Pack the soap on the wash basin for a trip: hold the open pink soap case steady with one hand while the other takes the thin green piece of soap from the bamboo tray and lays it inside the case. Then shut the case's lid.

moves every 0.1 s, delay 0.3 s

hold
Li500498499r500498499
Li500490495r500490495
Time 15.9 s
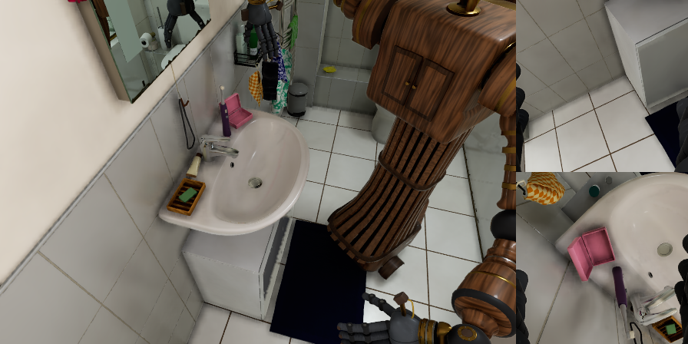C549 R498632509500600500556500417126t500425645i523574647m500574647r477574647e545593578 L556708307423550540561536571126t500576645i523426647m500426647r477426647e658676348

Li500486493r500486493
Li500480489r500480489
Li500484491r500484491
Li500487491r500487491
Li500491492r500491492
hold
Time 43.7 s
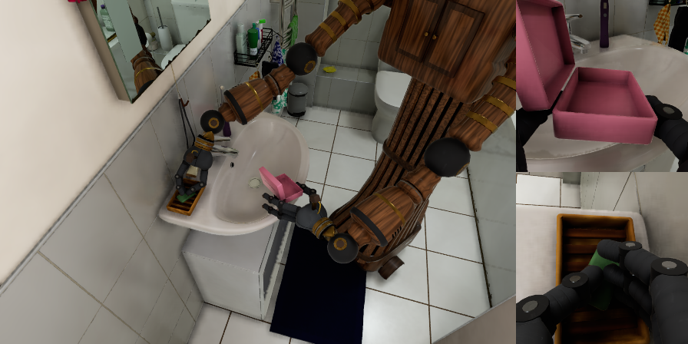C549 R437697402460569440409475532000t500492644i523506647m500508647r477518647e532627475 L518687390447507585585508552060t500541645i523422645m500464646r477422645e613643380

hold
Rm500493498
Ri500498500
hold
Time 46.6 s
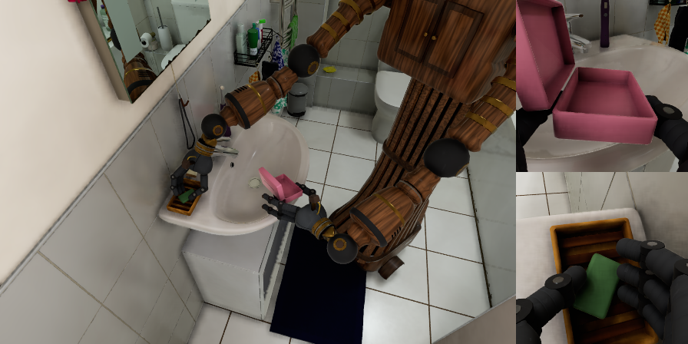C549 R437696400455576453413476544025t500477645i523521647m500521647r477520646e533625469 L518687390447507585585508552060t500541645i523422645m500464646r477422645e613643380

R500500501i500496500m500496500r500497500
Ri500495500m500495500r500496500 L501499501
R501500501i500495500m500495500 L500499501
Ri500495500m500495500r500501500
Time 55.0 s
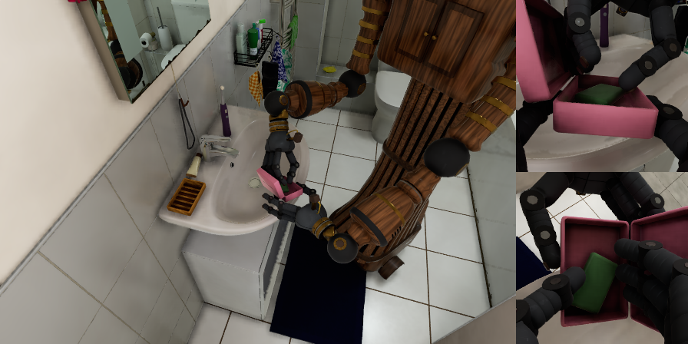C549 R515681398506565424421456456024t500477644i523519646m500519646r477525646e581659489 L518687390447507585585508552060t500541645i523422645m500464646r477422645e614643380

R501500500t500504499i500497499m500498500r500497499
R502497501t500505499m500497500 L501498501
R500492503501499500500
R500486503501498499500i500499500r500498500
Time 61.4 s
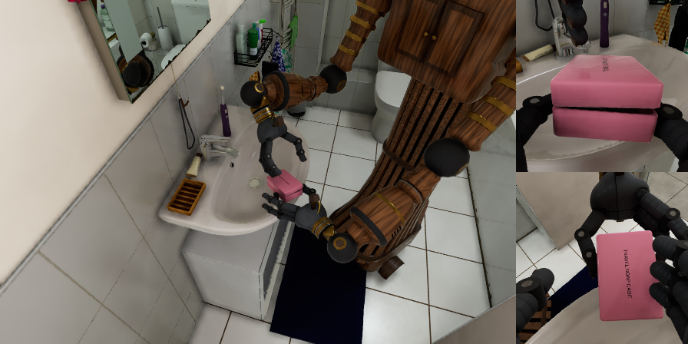C549 R516671403541560431415498447083t500449645i523550647m500549647r477550647e562654489 L518687390447507585585508552060t500541645i523422645m500464646r477422645e614643380

R502515497 L501499500
R500511498500501501500
hold
L499500501
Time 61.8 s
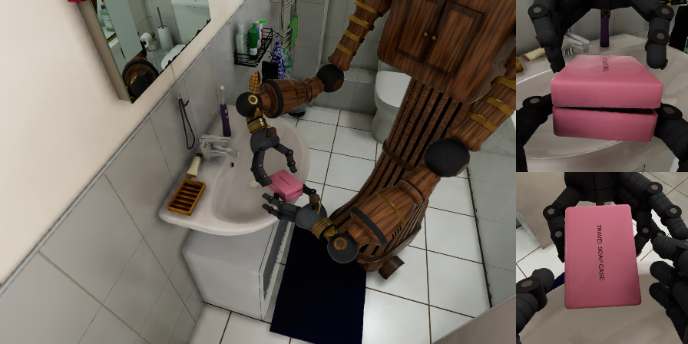C549 R512680401538559429415492448083t500449645i523550647m500549647r477550647e561654489 L518687390447507584585508553060t500541645i523422645m500464646r477422645e614643381

hold
Rt500511500i500492500m500492500r500492500
R501500500t500514500i500488500m500488500r500489500 L501499500
Ri500488500r500489500
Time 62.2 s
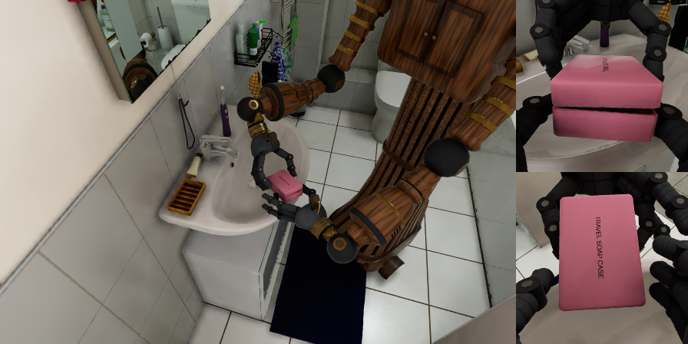C549 R511683401537559428414492449083t500449645i523550647m500549647r477550647e562654489 L517687390447507585585508552060t500541645i523422645m500464646r477422645e613643380

Rt500507500i500489500m500489500r500488500 L501500499
Rt500493500i500495500m500495500r500495500
R501499500t500499500i500500499m500500499r500500499
Rt500508499i500499499m500499499r500500499 L501498501
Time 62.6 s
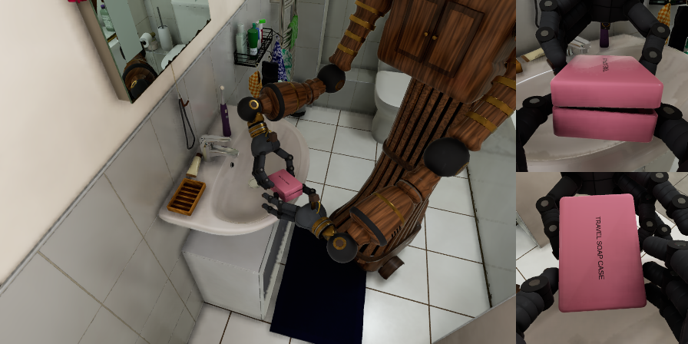C549 R511683401537559429415492449064t500458645i523540647m500540647r477541647e562654489 L517687390447507585585508552060t500541645i523422645m500463646r477422645e613643380

R501499501t500515498i500495499m500495499r500495499
R500500500t500518497i500492499m500492499r500493499 L500500499
Rt500515498i500491499m500491499r500492499
Rt500516498i500490499m500489499r500490499
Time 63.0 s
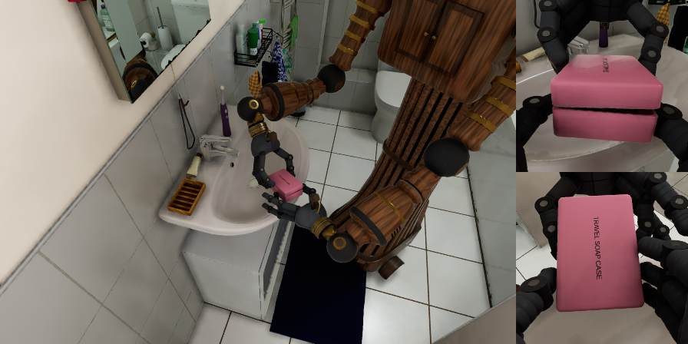C549 R512683401537559428414491449064t500456645i523538646m500538646r477538646e562654489 L518687391447507585585508552060t500541645i523422645m500464646r477422645e614643381

L501499500
hold
Rm500490499
hold
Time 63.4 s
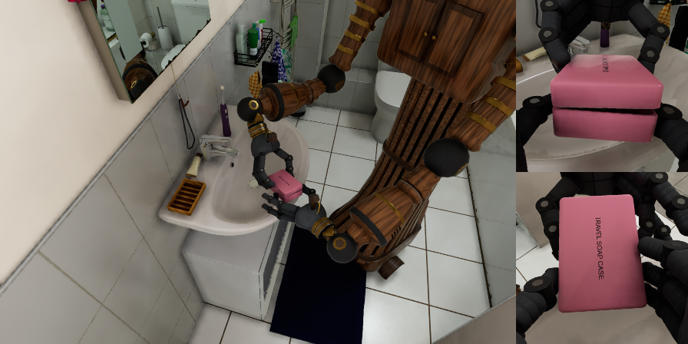C549 R511683401537559428415492449061t500459644i523538646m500538646r477538646e562654489 L517687390447507584585508553060t500541645i523422645m500464646r477422645e614643381

Lt500489499m500516498
Lt500499500m500501500
Lt500501500m500499500
Lt500503500m500498500
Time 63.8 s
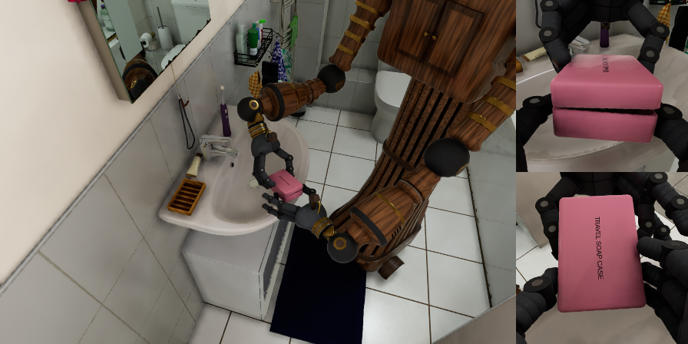C549 R511683401537559428415491449061t500459645i523537646m500537647r477537646e562654489 L518687390447507585585508552060t500541645i523422645m500464646r477422645e614643380

R501499501 Lt500503501m500497500
L501499501t500509501i500493497m500490500r500493497
Lt500513500i500487493m500488500r500487493
Lt500510500i500482490r500482490
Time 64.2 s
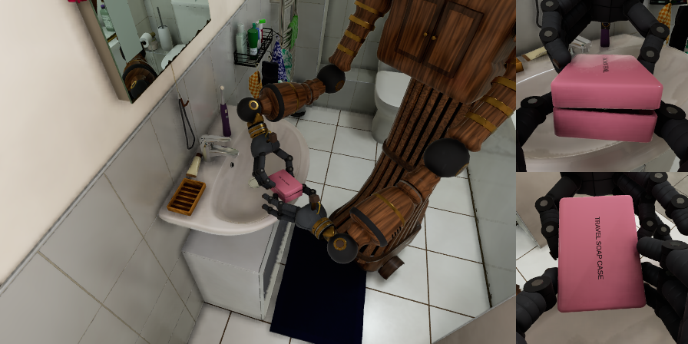C549 R512684400537559429415492449061t500459645i523537646m500537647r477537646e562654489 L518687390447507584585508553065t500544645i523422645m500461647r477422645e614643380

R499500500i500496500 L498500501t500506499i500484490r500484490
Lt500500499i500488492r500488492
Lt500498499i500493494r500493494
hold
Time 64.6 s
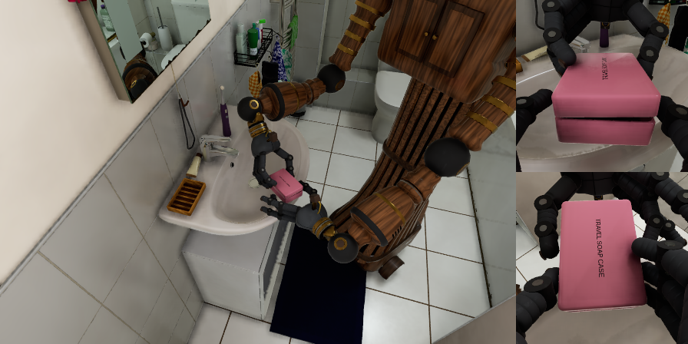C549 R511683401537559429415492449061t500459645i523533646m500538647r477537646e562654489 L518687390447507585585508552086t500554646i523407637m500450647r477407637e614643380

R499498504 Li500496497r500496497
R496497509500501500500 L501500499
R493497518502503500500
R491498527504506499500 Li500499499r500499499
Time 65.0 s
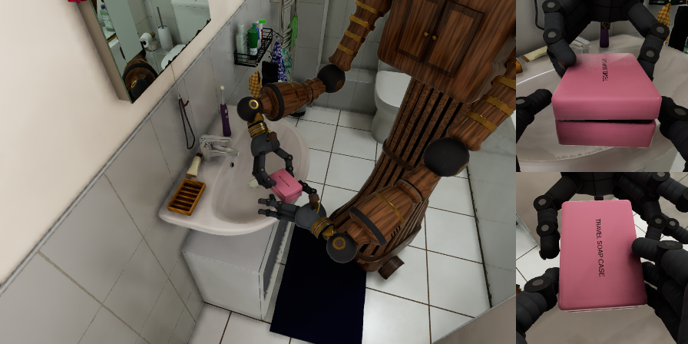C549 R511683401537559428414491449061t500459645i523533646m500538647r477537646e562654489 L517687391447507585585508552086t500553645i523400632m500449647r477400632e613643380

R491498537506510499500
R493499544508515499500
R496500547510518498500 L501499500
R500499548511519497500
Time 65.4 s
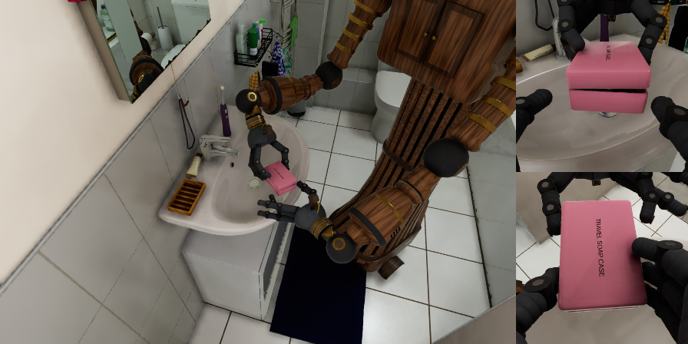C549 R508683411532562429411494455061t500459645i523533646m500538647r477537646e561655496 L517687391447507585585508552086t500553645i523397629m500449647r477397629e613643380

R502496548512520496500
R502494547513520495500
R500493546513519494500
R496493545514519494500
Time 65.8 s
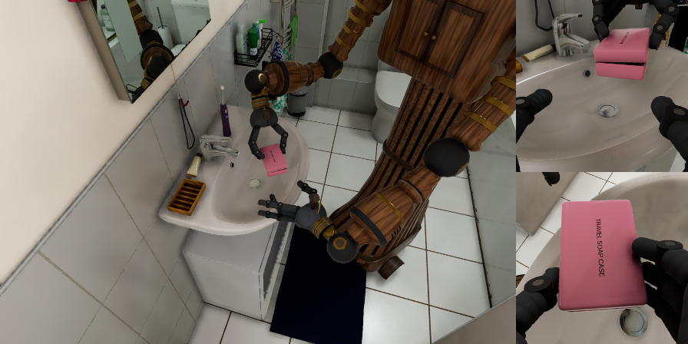C549 R506682431515572433402503480061t500459645i523533646m500538647r477537646e566656516 L518687390447507585585508552086t500553645i523397629m500449647r477397629e614643380

R492494543514519494500
R489496542513519494500
R488499541512520495500
R490501540511521496500
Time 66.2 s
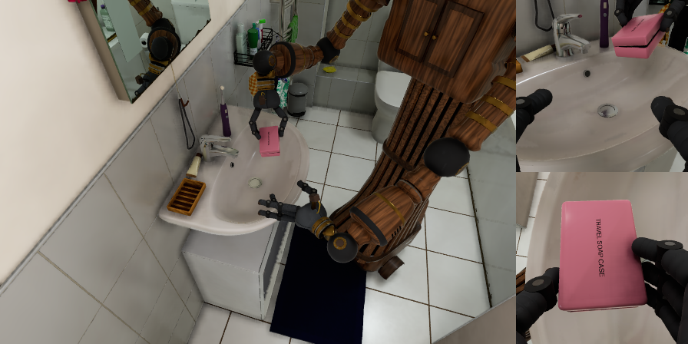C549 R505680452504584446401512511061t500459645i523533646m500538647r477537646e566652536 L518687391447507585585508552086t500553645i523397629m500449647r477397629e614643380

R493504539509522498500
R497505538507522500500 L502499500
R498507535505522502500 L501499500
R496509531503521504500 L499499500
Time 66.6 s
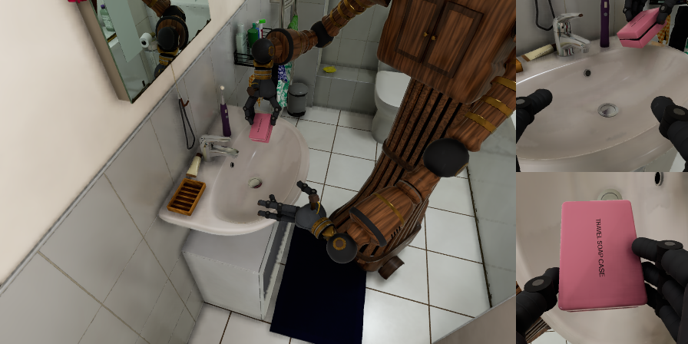C549 R500680469496592462411514543061t500459645i523533646m500538647r477537646e562643551 L517687390447507585585508552086t500553645i523397629m500449647r477397629e614643381

R494509526501520505500 L498500500
R493508523499518507500
R492507521498516508500
R490506518498514509500
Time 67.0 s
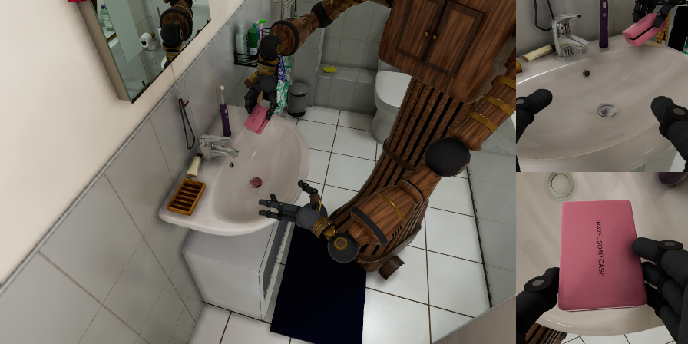C549 R498684484481594471429507570061t500459645i523533646m500538647r477537646e563631566 L518687390447507585585508552086t500553645i523397629m500449647r477397629e614643380

R488504516497512510500
R486503513497510510500
R486503512496508509500 L500500499
R486504511496507509500
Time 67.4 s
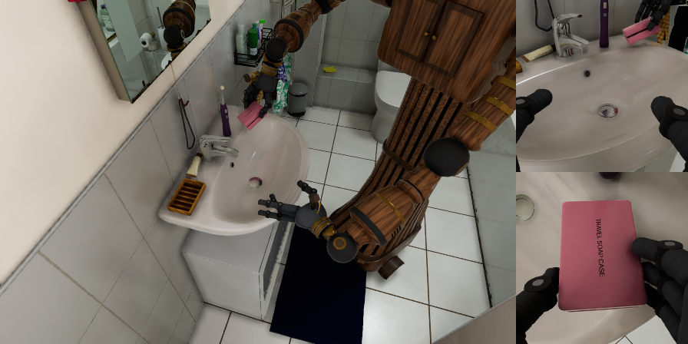C549 R494687493463590475447502585061t500459645i523533646m500538647r477537646e564620575 L518687391447507585585508552086t500553645i523397629m500449647r477397629e613643380

R487505510496506509500
R489506510496505509500
R491508509497503508500 L501499501
R492512506498502506500
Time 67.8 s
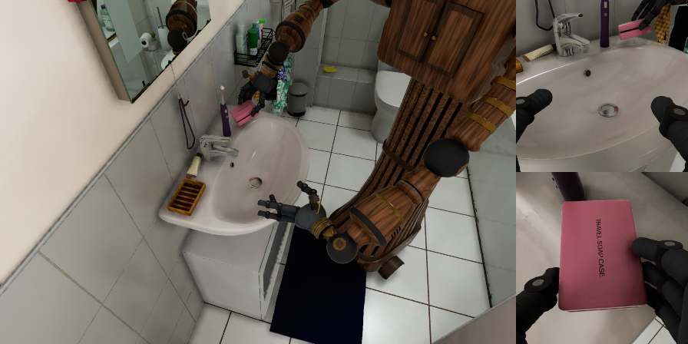C549 R487688498448582475457500590061t500459645i523533646m500538647r477537646e566616579 L517687390447507585585508552086t500553645i523397629m500449647r477397629e613643380

R494513503499501504500 L500500499
R497512501
R499509500500501501500
R501506499
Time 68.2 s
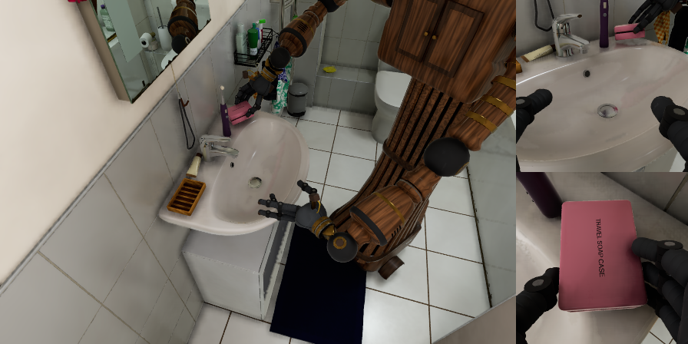C549 R483693502439575474461500592061t500459645i523533646m500538647r477537646e571620578 L518687391447507585585508552086t500553645i523397629m500449647r477397629e613643381

R502505500
R501503501m500488498
hold
L499500500
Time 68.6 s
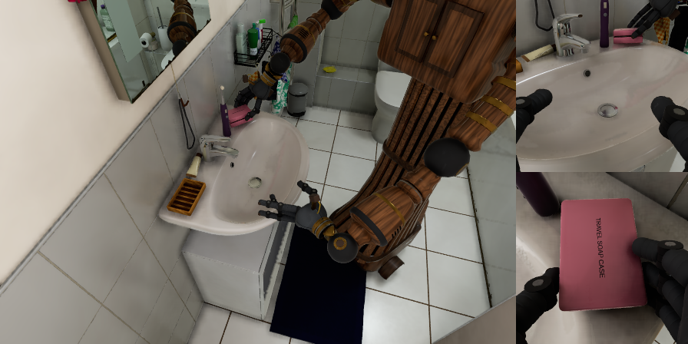C549 R482696501438574475462499592061t500459645i523533646m500538647r477538646e575626575 L518687390447507585585508552086t500553645i523397629m500449647r477397629e614643380

hold
hold
Rt500508499i500499500m500494499r500495499
Rt500499500i500499500m500499500r500499500
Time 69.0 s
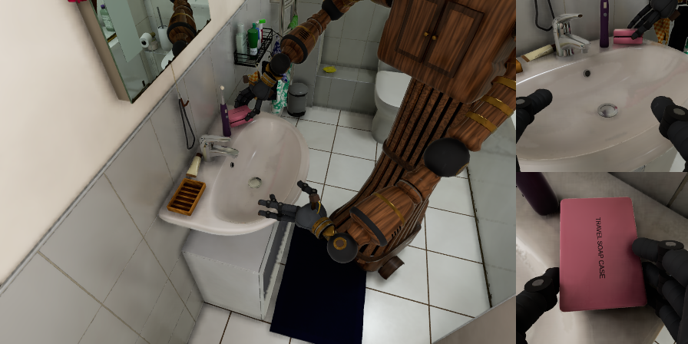C549 R482696501437574475462499592061t500459645i523533646m500538647r477538646e575627575 L518687390447507585585508552086t500553645i523397629m500449647r477397629e614643380

Rt500498500i500501500m500502500r500502500
Rt500497500i500503500m500503500r500503500
Rt500497500i500505500m500504500r500504500
Rt500493500i500513501m500508500r500508500 L499500500
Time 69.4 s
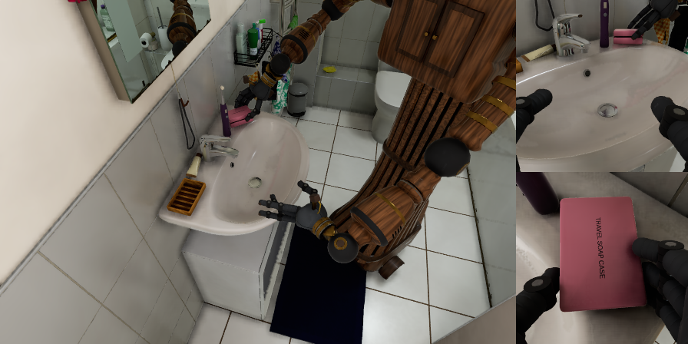C549 R483697501438574475462499592063t500458645i523533645m500539647r477538646e575627575 L518687390447507584585508553086t500553645i523397629m500449647r477397629e614643380

Rt500494500i500512501m500506500
Rt500496500i500509501
hold
hold
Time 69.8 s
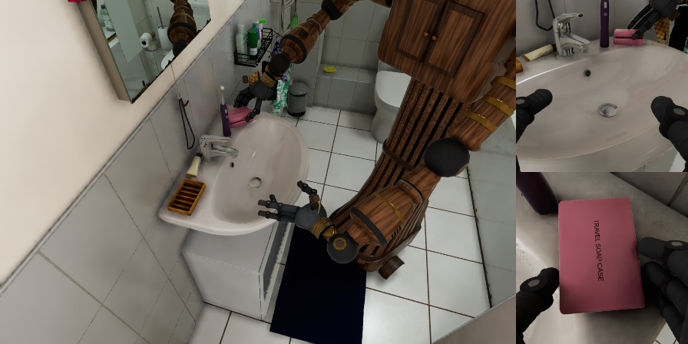C549 R482697502438574475462499592073t500454645i523541646m500544647r477544647e575626575 L517687390447507585585508552086t500553645i523397629m500449647r477397629e613643380

R500497499
R500491499
R499484501
R496479504
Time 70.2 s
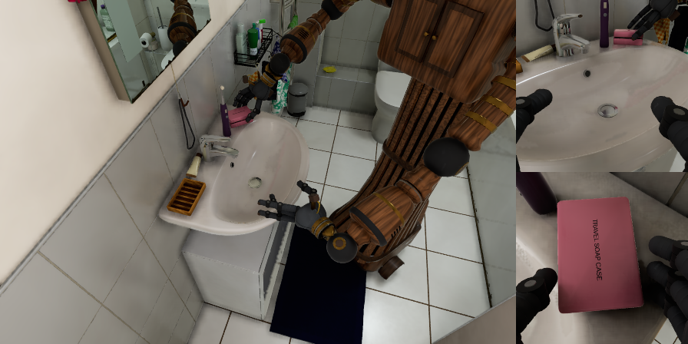C549 R482697502438574475462499593077t500452645i523547647m500547647r477547647e575626575 L517687390447507585585508552086t500553645i523397629m500449647r477397629e613643380

R490482507
R484491512
R484500513
R490507507
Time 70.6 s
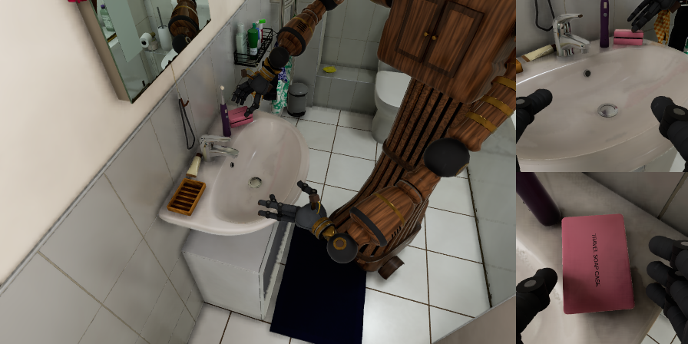C549 R481691502438574475462499592077t500452645i523547647m500547647r477547647e570618579 L518687390447507585585508552086t500553645i523397629m500449647r477397629e613643380

R496509501 L500500499
R499509499
R500508500
R501509501
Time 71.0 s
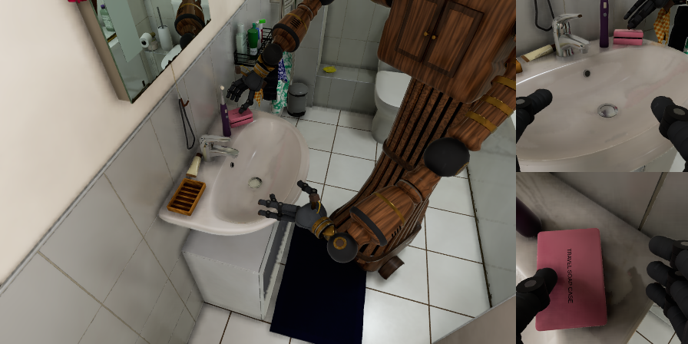C549 R476690507438574475462500592077t500452645i523547647m500547647r477547647e566614580 L518687390447507585585508552086t500553645i523397629m500449647r477397629e614643380

R500511502501500500500
R499513503
R498511504
Rt500499501
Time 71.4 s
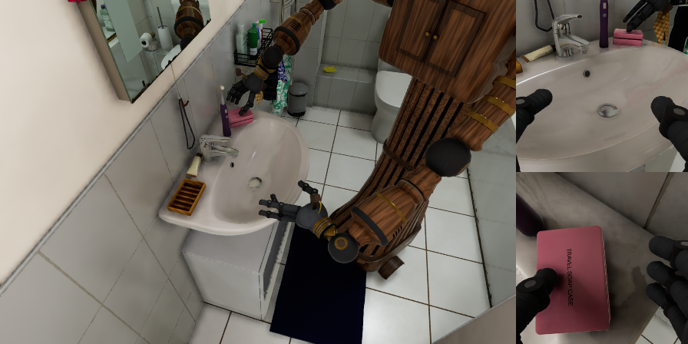C549 R476692506438574473461501592077t500452644i523547647m500547647r477547647e568618578 L518687390447507585585508552086t500553645i523397629m500449647r477397629e614643380

R499510503
Rt500499502
hold
R498507505
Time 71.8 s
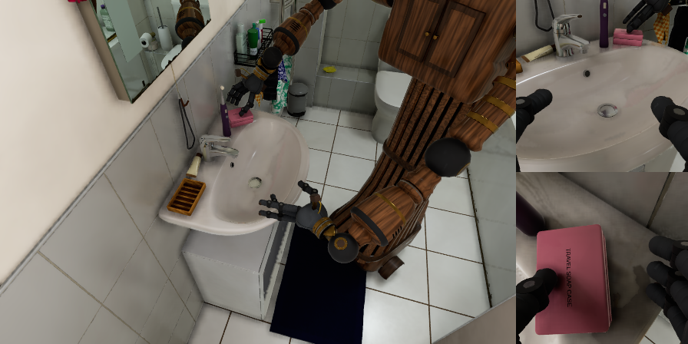C549 R476693506439573471460504592077t500452644i523547647m500547647r477547647e568618579 L518687390447507584585508553086t500553645i523397629m500449647r477397629e614643380

R498501505
R499493503t500498501
R502483500t500500501
R508477495t500501500
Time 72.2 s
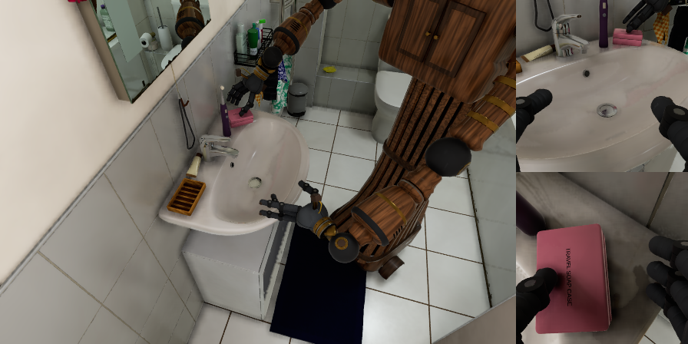C549 R476693506439573471461504592077t500451645i523547647m500547647r477547647e567617579 L519687390447507585585508552086t500553645i523397629m500449647r477397629e614643380

R515477489
R518481487t500502499
R517485487t500501499
R513489489
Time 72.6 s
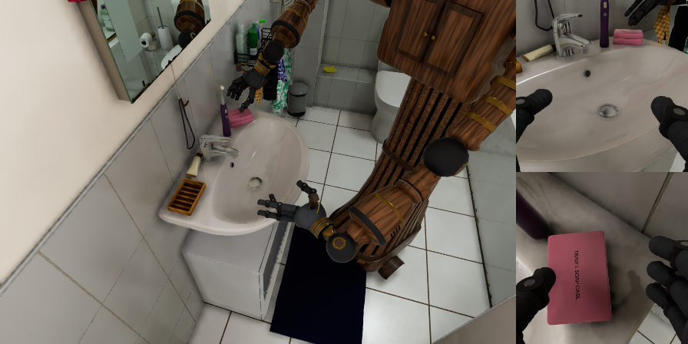C549 R478686505438574474462500592079t500450646i523547647m500547647r477547647e562608582 L517687391447507585585508552086t500553645i523397629m500449647r477397629e613643380

R511491492
R509492494
R507494496
R505497497
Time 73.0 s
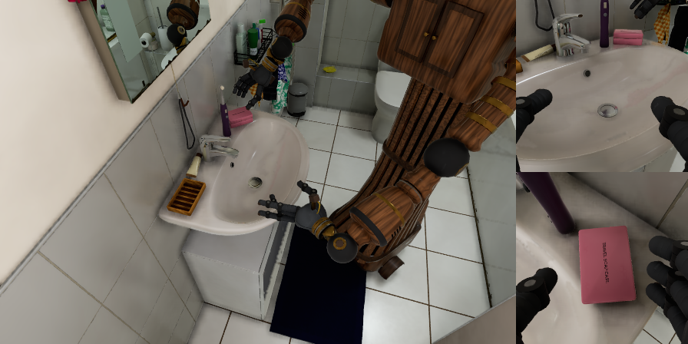C549 R484680500438574475462500592077t500451645i523547647m500547647r477547647e558600583 L517687390447507585585508552086t500553645i523397629m500449647r477397629e614643380

R503499500
R501499501
R499500499
hold
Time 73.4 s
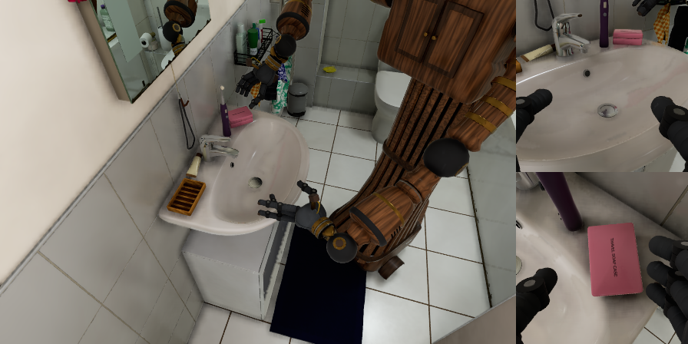C549 R487678499438574475462500592077t500451645i523547647m500547647r477547647e557597583 L518687391447507585585508552086t500553645i523397629m500449647r477397629e614643381

hold
hold
hold
hold
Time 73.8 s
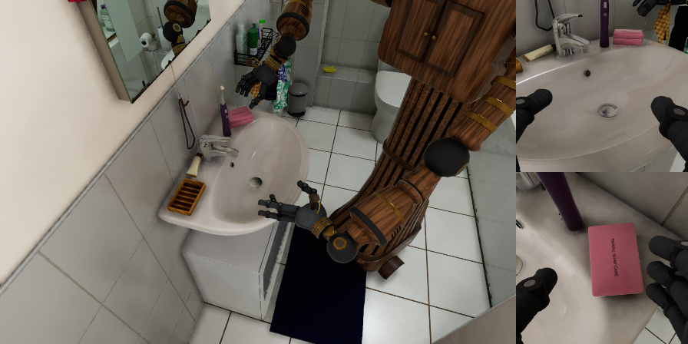C549 R487678498438574474462500592077t500451645i523547647m500547647r477547647e557599583 L517687390447507585585508552086t500553645i523397629m500449647r477397629e614643380

R501501501
R501501501 L500500501
hold
hold
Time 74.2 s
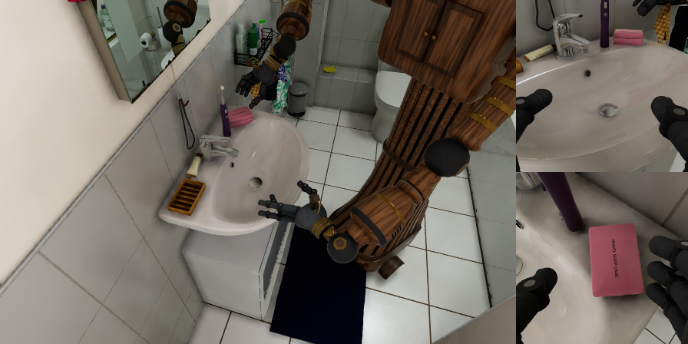C549 R487678498438574474461500592077t500451645i523547647m500547647r477547647e557598583 L518687390447507585585508552086t500553645i523397629m500449647r477397629e614643380

hold
hold
hold
hold
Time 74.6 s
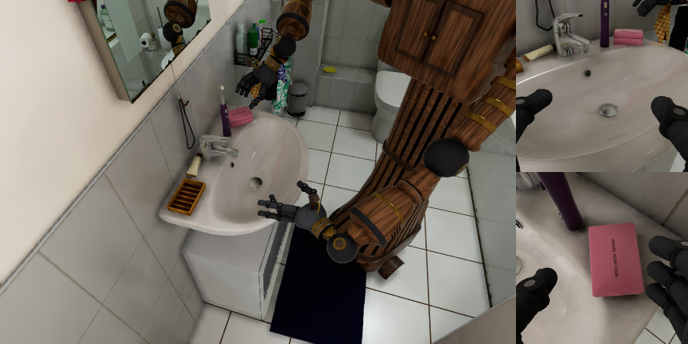C549 R487678498438574474461500592077t500451645i523547647m500547647r477547647e557598583 L517687390447507585585508552086t500553645i523397629m500449647r477397629e613643380

R500500501
hold
hold
hold
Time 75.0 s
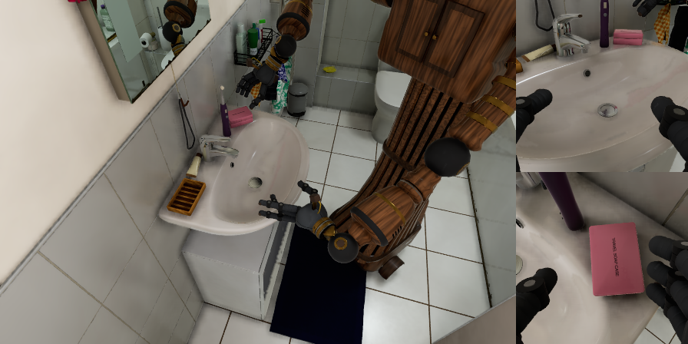C549 R487678498438574474461500592077t500451645i523547647m500547647r477547647e557598583 L518687390447507584585508553086t500553645i523397629m500449647r477397629e614643380

hold
hold
L501500499
hold
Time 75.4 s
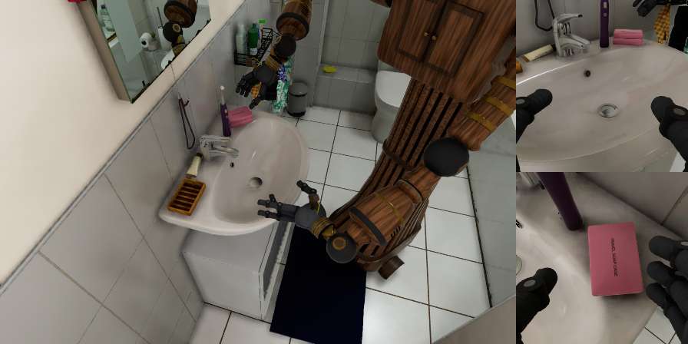C549 R487678499438574474462500592077t500451645i523547647m500547647r477547647e557597583 L517687391447507585585508552086t500553645i523397629m500449647r477397629e613643380

hold
L501499501
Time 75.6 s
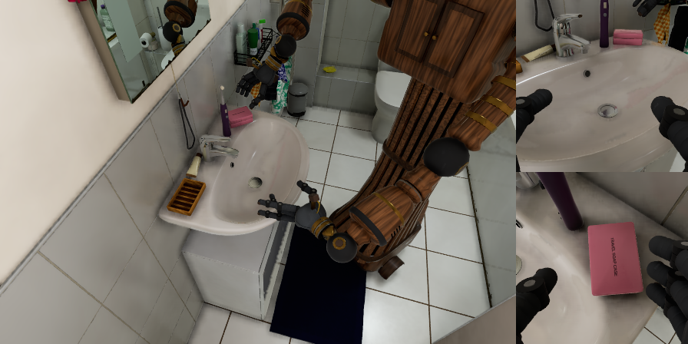C549 R487678499438574474462500592077t500451645i523547647m500547647r477547647e557597583 L517687391447507585585508552086t500553645i523397629m500449647r477397629e613643380

R501499501
L501499500
R499500498 L500500499
hold
L500500499
hold
hold
hold
hold
hold
hold
R502499502
R501499502
hold
hold
hold
hold
hold
hold
L501500499
hold
hold
hold
hold
R500500500
R501500501
R501499501 L501499501
R500499499 L500499499
hold
hold
hold
hold
hold
hold
R500500501
hold
hold
hold
hold
R501499500 L501500500
R500500501 L499500500
hold
L499500501
hold
R501499500
hold
R500499499 L501500499
hold
hold
hold
R502500501 L501499501
R502499501
L501499500
R498500498 L500500498
hold
hold
hold
hold
hold
L500500501
hold
L500500501
L501499501
R501499501 L500499501
hold
hold
hold
hold
hold
hold
R500500499
hold
hold
hold
hold
hold
hold
R501499501 L501498501
R500500499 L500499499
R499500498
hold
hold
hold
hold
hold
R500500501 L500500501
hold
hold
hold
hold
L501499500
L500500500
R500500500 L499500500
hold
hold
hold
hold
hold
hold
hold
hold
hold
R501499500 L502499500
hold
R499500498
hold
hold
hold
hold
hold
hold
hold
hold
R502499502
L500499502
R500500501
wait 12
R501499500 L502499500
R500500498
R499500498
hold
L500500499
hold
hold
L500499502
done
